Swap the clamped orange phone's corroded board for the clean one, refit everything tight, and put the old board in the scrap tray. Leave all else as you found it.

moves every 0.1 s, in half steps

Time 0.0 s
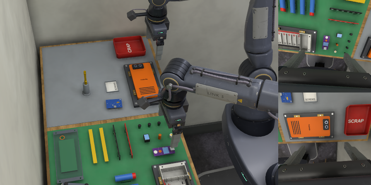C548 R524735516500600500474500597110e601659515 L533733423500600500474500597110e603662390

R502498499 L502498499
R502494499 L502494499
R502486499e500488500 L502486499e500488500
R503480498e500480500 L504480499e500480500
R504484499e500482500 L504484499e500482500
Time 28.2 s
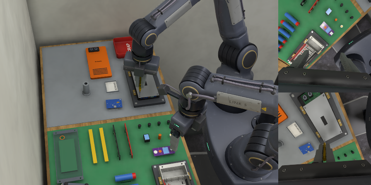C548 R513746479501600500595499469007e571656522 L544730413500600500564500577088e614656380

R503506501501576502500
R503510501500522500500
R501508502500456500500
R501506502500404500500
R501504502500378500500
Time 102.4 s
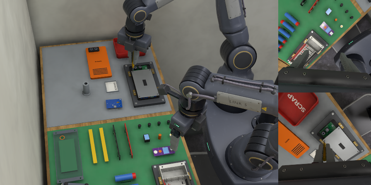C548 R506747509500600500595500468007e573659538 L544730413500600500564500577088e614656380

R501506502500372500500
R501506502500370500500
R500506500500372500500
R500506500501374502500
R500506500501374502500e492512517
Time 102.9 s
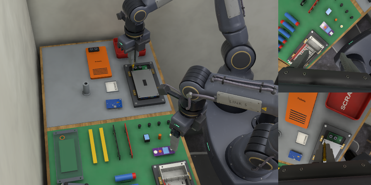C548 R506747509500600500570500571007e572660541 L544730413500600500564500577088e614656380

R500506500500372500500
R500506500500370500500
R500506500500372500500
R502506499501372502500
R502506499500374500500
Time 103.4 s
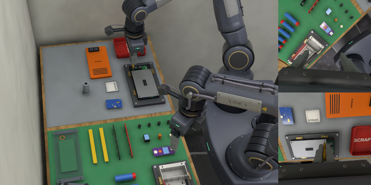C548 R506747509500600500466500594007e571663544 L544730413500600500564500577088e614656380

R502506499500372500500
R503506501500374500500e491514523
R503506501498372501500
R503506501498372501500
R503506501500372500500
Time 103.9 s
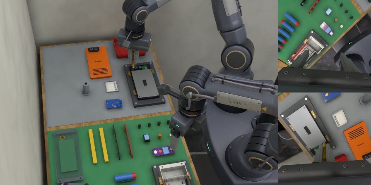C548 R507747509500600500401500510007e570665549 L544730413500600500564500577088e614656380

R503506501500372500500
R503506501500370500500
R503506501500374500500e486522526
R503506501500372500500
R501506502499380498500
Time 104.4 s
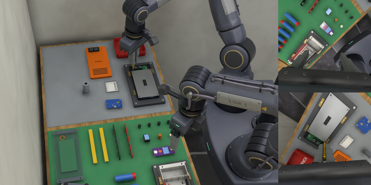C548 R507747509500600500448500415007e568669554 L544730413500600500564500577088e614656380

R503506501500422500500
R503506501500468500500
hold
hold
R503500501
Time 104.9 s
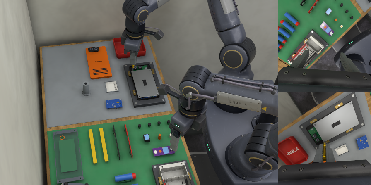C548 R507747509500600500479500402007e567671556 L544730413500600500564500577088e614656380

R503494501499506498500
R503494501498548501500
R500494500498594501500
R502496499500618500500
R499498498500626500500e504486481
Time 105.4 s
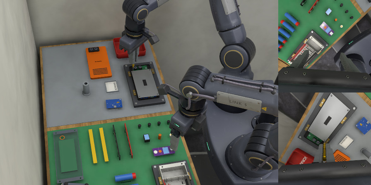C548 R507746509500600500431500427007e569668553 L544730413500600500564500577088e614656380

R502498499500626500500
R502498499500628500500
R500498500500624500500
R500500500500626500500
R501498502500626500500
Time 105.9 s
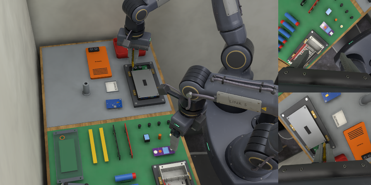C548 R506746509500600500405500532007e570664548 L544730413500600500564500577088e614656380

R502498499500624500500
R500498500500626500500e502494489
R501500502500626500500
R501498502500626500500
R503498501500626500500
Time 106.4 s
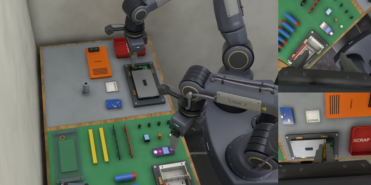C548 R506746509500600500487500599007e572662544 L544730413500600500564500577088e614656380

R503498501500624500500
R503498501500624500500
R503498501500624500500
R503500501500624500500
R503500501500624500500e503498493
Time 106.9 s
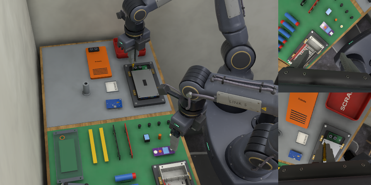C548 R506746509500600500583500555007e573660540 L544730413500600500564500577088e614656380

R503498501500624500500
R503498501500626500500
R502498499501624502500
R502498499501626502500
R502500499500618500500
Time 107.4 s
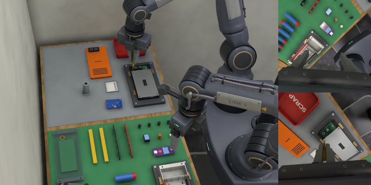C548 R506746509500600500586500449007e574659537 L544730413500600500564500577088e614656380

R503506501500574500500
R503510501500522500500
R503508501500456500500
R503506501500404500500
R501506502500378500500
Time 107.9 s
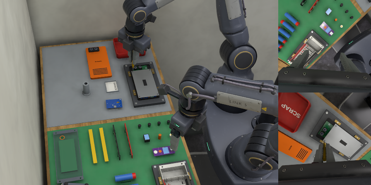C548 R507747509500600500585500448007e574659537 L544730413500600500564500577088e614656380

R501506502500372500500e493508519
R501506502500370500500
R501506502500374500500
R500506500500372500500
R500506500500374500500
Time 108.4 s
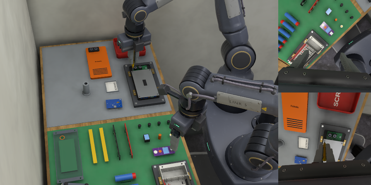C548 R506747509500600500583500555007e573660540 L544730413500600500564500577088e614656380

R500506500500374500500
R500506500500372500500
R502506499500374500500e492512520
R502506499501372502500
R503506501501372502500
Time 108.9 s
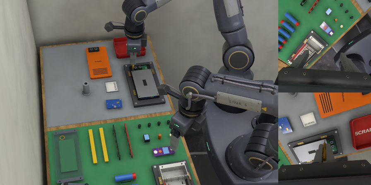C548 R506747509500600500488500599007e571662544 L544730413500600500564500577088e614656380

R503506501500372500500
R501506502500372500500
R503506501500374500500
R503506501500374500500e490516521
R503506501500372500500
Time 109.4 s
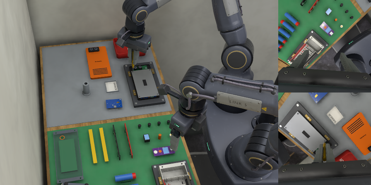C548 R506747509500600500405500532007e570665548 L544730413500600500564500577088e614656380

R503506501500372500500
R503506501500370500500
R503506501500372500500
R503506501500370500500e487522528
R503506501500372500500
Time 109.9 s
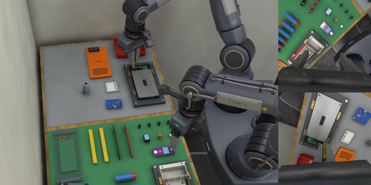C548 R507747509500600501430500429007e568669553 L544730413500600500564500577088e614656380

R501506502498380501500
R501506502498424501500
R501506502500468500500
hold
hold
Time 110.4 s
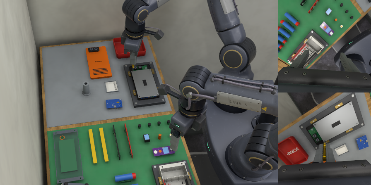C548 R507746509500600500479500402007e566671556 L544730413500600500564500577088e614656380

hold
hold
R503500501
R503494501500506500500
R502494499500548500500
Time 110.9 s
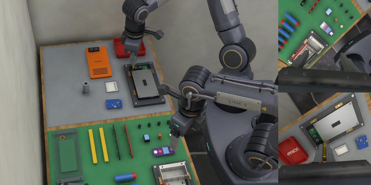C548 R507746509500600500477500403007e567671556 L544730413500600500564500577088e614656380

R502494499500594500500
R502496499500620500500
R500498500500626500500e509484482
R500498500501626502500
R500498500500626500500
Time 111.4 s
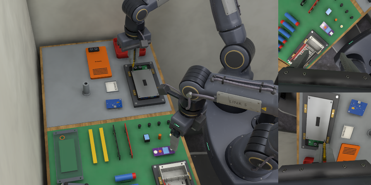C548 R506746509500600500406500466007e569667551 L544730413500600500564500577088e614656380

R502498499500624500500
R502498499500626500500
R502498499500624500500
R500498500500622500500e502492489
R501500502500622500500
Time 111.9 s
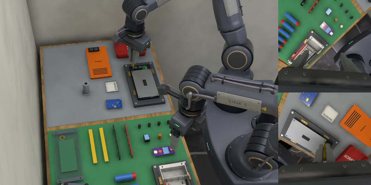C548 R506746509500600500428500569007e571663546 L544730413500600500564500577088e614656380

R501500502500624500500
R503498501500628500500
R503498501500626500500
R501498502500626500500
R501498502500626500500
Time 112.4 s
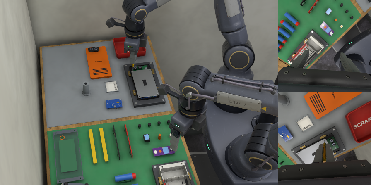C548 R506746509500600500531500595007e572661542 L544730413500600500564500577088e614656380

R502498499500624500500e502496492
R503500501500624500500
R503500501500624500500
R503498501500624500500
R504498499500626500500
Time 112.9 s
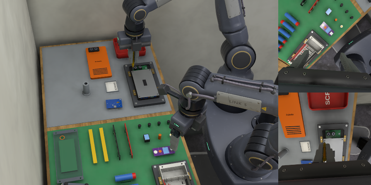C548 R506746509500600500597500525007e573659539 L544730413500600500564500577088e614656380

R503498501500624500500
R502498499500626500500
R502500499500616500500
R502506499500578500500
R503510501501520502500
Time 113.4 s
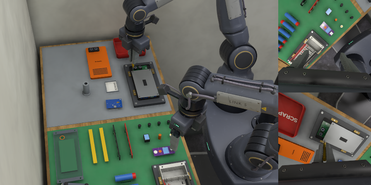C548 R507746509500600499566499425007e574658536 L544730413500600500564500577088e614656380

R503508501501456502500e494506509
R501506502500404500500e493510514
R501506502502380499500
R501506502500372500500
R501506502500372500500
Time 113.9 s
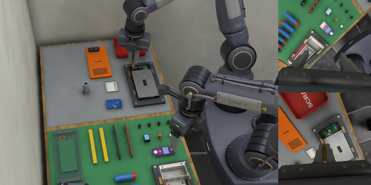C548 R506746509500600500600500490007e573659539 L544730413500600500564500577088e614656380

R501506502500372500500
R500506500500370500500
R500506500500372500500
R500506500500372500500e491510518
R500506500501370502500
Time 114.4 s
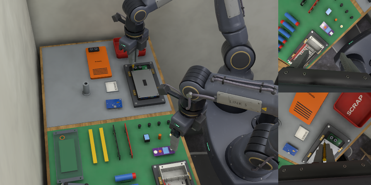C548 R506746509500600500552500585007e572661542 L544730413500600500564500577088e614656380

R500506500501372502500
R500506500500374500500
R500506500500374500500
R500506500500372500500e493514522
R502506499498370501500
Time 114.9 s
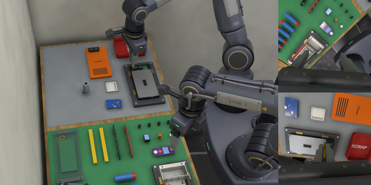C548 R506746509500600500447500585007e571663546 L544730413500600500564500577088e614656380

R502506499498370501500
R503506501500374500500
R503506501500374500500
R503506501500372500500e489516524
R503506501500372500500
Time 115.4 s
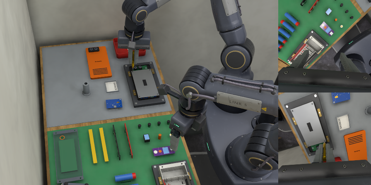C548 R506746509500600500401500489007e569666550 L544730413500600500564500577088e614656380

R503506501500370500500
R503506501498372501500
R504506502498370501500
R501506502500382500500e487526528
R501506502500422500500
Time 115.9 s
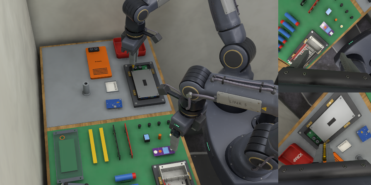C548 R507746509500600500466500406007e567671556 L544730413500600500564500577088e614656380

hold
R503506501500492500500
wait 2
R503502501
R503500501
R508500497
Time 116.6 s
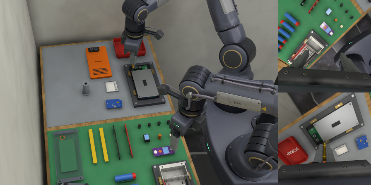C548 R507746509500600500479500402007e566672557 L544730413500600500564500577088e614656380

R514496493
R511484491500504500500
R497470492500514500500
R474466486500546500500
R456470477500578500500
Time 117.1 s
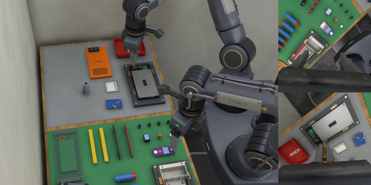C548 R506742507500600500465500406007e566670555 L544730413500600500564500577088e614656380

R441476469500600500500
R436482468500610500500
R435486467501616502500
R435490467501616502500e446516454
R435492467501614502500e446520452
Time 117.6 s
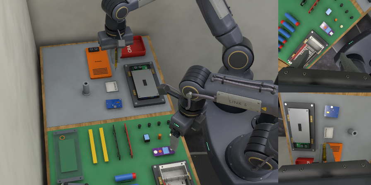C548 R489737498500600500403500476007e553673544 L544730413500600500564500577088e614656380

R435496467500614500500e449520448
R434494465500618500500e450520439
R435496467501616502500e451524437
R437498467501612502500
R444498470501602502500
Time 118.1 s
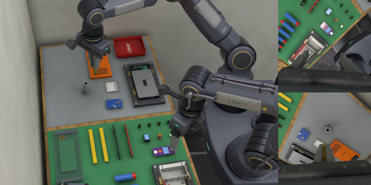C548 R472737490500600500429500571007e540679528 L544730413500600500564500577088e614656380

R457498478498578501500
R471500486498552501500
R487500494500526500500
R498498497
R503498501501500502500
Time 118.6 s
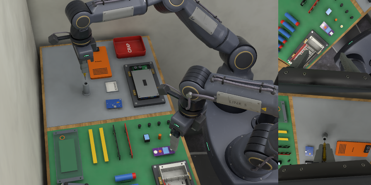C548 R464737486501600500465500593007e535683520 L544730413500600500564500577088e614656380

hold
hold
R501508502
R501516502
R503524501
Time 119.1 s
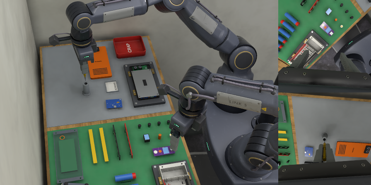C548 R464738486500600500464500593007e535683521 L544730413500600500564500577088e614656380

R503526501
R503528501
R501528502
R503530501
R503530501
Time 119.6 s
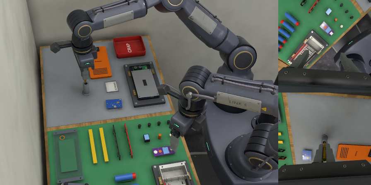C548 R464746486500600500464500593007e534684522 L544730413500600500564500577088e614656380

R503526501
R500524500
R502518499
R503512501
R501506502
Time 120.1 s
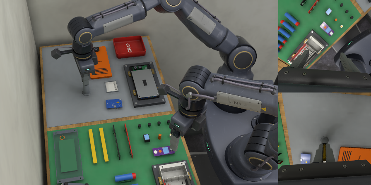C548 R465752486500600500464500593007e533685523 L544730413500600500564500577088e614656380

hold
hold
hold
R503498501500500500523
hold
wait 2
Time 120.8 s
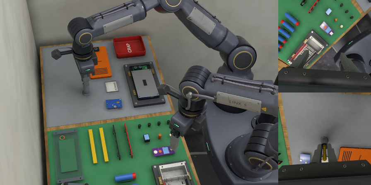C548 R465752486500600500464500593021e533685523 L544730413500600500564500577088e614656380

hold
hold
R500490500
R500476500
R503454501
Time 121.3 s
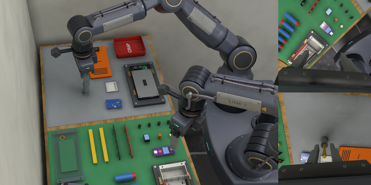C548 R464749486500600500464500593030e534685523 L544730413500600500564500577088e614656380

R503430501
R505424504 L499500510500502500500
R508436512500502500500e508490502 L495504525500504500500
R518458531 L486510548500510500500
R533478557500504500500 L477514573500518500500
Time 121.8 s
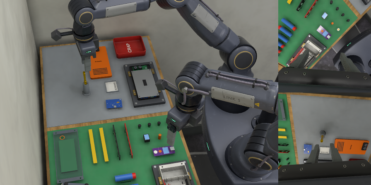C548 R467734491500600500465500594030e537681523 L542732420500600500568500573088e610655382

R546494577500506500500 L471518594500522500500
R553504587500506500500 L469520605500524500500
R556510592500506500500 L468522608501524502500
R556514592500506500500 L469522605501524502500
R557516589500506500500 L468522603501524502500
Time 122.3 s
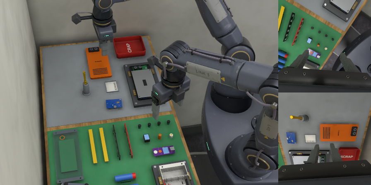C548 R481737513500600500470500596030e552671539 L534737447500600499582500557088e590653395

R555518591500506500500 L467524606502526499500
R555520591500508500500 L467524606503526501500
R555522591499508498500 L467526606501524502500e436520581
R554522584 L468524603501524502500
R551522581500504500500 L469526605500524500500
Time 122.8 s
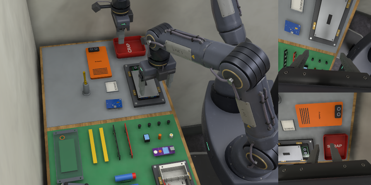C548 R495743537500600499476500597030e569665548 L525744475501600500593500537088e572658415

R541520566502504499500 L469528598501524502500
R532518548502504499500 L469530595501524502500
R517512525 L474528577503518501500
R508502509500502500500 L482526553503512501500
L492518527501506502500
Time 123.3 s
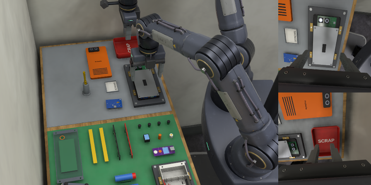C548 R500746546500600500478500598030e575664550 L518752495501600500598499522088e560667433

L498506508
L501500502
hold
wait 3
R501498497 L501498494
hold
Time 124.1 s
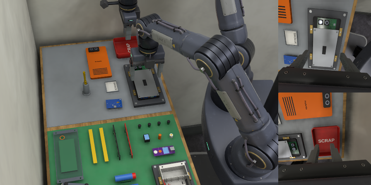C548 R500746545500600500478500598030e574664550 L518752495500600500598500522088e560668434

hold
L502498499500502500500
hold
L502500499
L502508499
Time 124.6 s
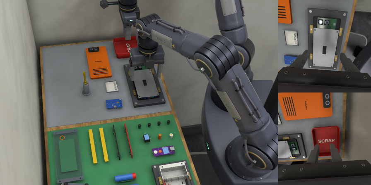C548 R500746545500600500478500598030e574664550 L518752495500600500598500521088e560668434

L502518499
L502528499
L502534499
L502528499
L503516498
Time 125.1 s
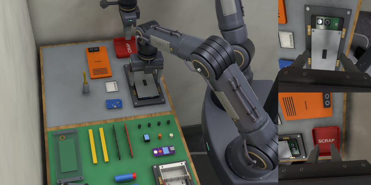C548 R500746545500600500478500598030e574664550 L518759495500600500598500521088e558670435

R503498498 L503506498
L502502499
hold
L502498499500500500460
L503498498500500500460
L503498498500500500460
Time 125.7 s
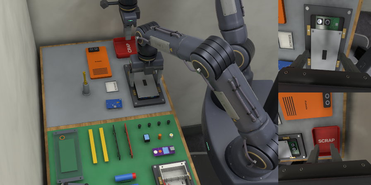C548 R500746545500600500478500598030e575664550 L518760495500600500598500521084e558670435

L502498499500500500460
L503498498500500500490
L503498498500500500490
L503498498500500500490
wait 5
L503494498
L503492498
L503488498
L503484498
L503482498
L503480498
hold
hold
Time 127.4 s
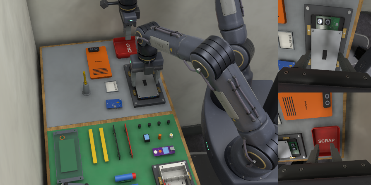C548 R500746545500600500478500598030e575664550 L518760495500600500598500521075e558670435

L503476498
L503474498
L502482499
L500498500
hold
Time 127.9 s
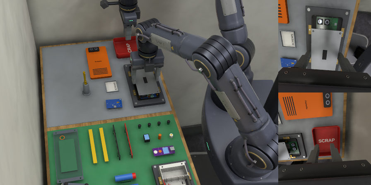C548 R500746545500600500478500598030e575664550 L518757495500600500598500521075e558669435

hold
L502486499
L503472493
L509462475500494500500
R502498496501500502540 L518464452500488500500
